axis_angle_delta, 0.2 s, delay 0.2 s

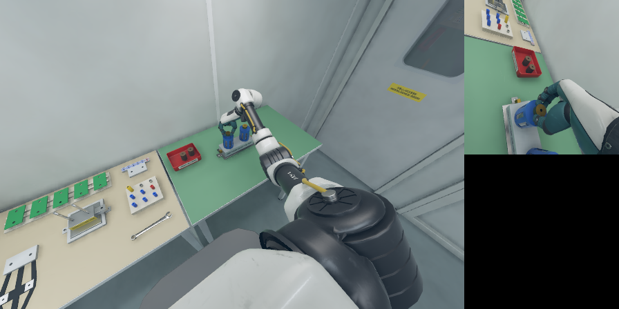R 570 -372 146, -1 0 -100, 69 72 0, 17, tips 16 31 124, 24 62 125, 6 64 125, -10 40 61, -21 40 55. Base. Head -34 50. Camera 56 -49 701, 53 -36 -77, -56 -83 0

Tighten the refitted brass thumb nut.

position: 0.1 0.2 0.1; rotation: -0.01 0.00 -1.00 47.6; gripper: 0.3; thumb: 0.0 1.2 -0.3; index: -0.1 -0.6 -0.1; middle: 0.0 -0.6 -0.2; ring: 0.0 0.0 -0.3; little: 0.0 0.1 -0.3
base: 0.0 0.0 0.0
